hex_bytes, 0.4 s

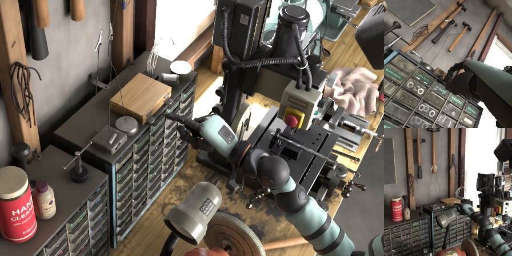R 59 949 923, -75 50 44, -43 -87 25, 0, tips 33 78 95, 26 110 122, 5 40 64, -11 37 59, -27 36 55. Base. Camera 2129, 6 71 70, 100 -9 0

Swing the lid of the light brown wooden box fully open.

88981E93E81B7EB80FFFF800800800800800800800800800800800800800800800800800800
